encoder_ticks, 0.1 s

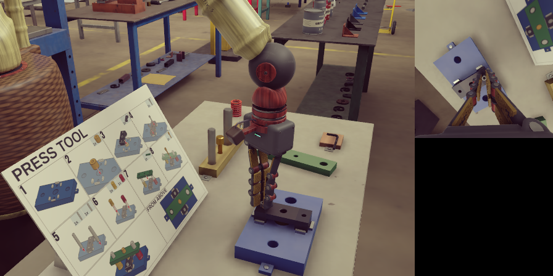R joints 3 47 27 63 0 42 -60, 736 -40 77, 0 0 -100, -83 55 0, 10. Torso joints 358. Base. Camera 867 -751 567, -30 85 -44, 94 33 -1
2085,2588,2360,2764,2047,2524,1368,10,358,0,0,2048

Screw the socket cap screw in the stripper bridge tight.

2083,2591,2358,2762,2045,2532,1698,8,358,0,0,2048
